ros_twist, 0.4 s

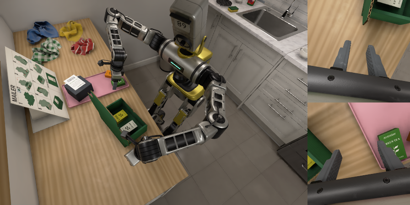R 401 -213 111, 22 -11 -97, -46 -89 0, 68. L 572 221 179, 0 -37 -93, -100 1 0, 30. Base. Camera 700 410 864, -43 -39 -81, -75 66 7

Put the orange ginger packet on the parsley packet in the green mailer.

right_twist: {linear: {x: -0.122, y: -0.249, z: -0.018}, angular: {x: 0.01, y: -0.01, z: -0.72}}
right_gripper: {position: 0.068}
left_twist: {linear: {x: 0.000, y: 0.000, z: 0.000}, angular: {x: 0.00, y: 0.00, z: 0.00}}
left_gripper: {position: 0.030}
cmd_vel: {linear: {x: 0.000, y: 0.000}, angular: {z: 0.000}}
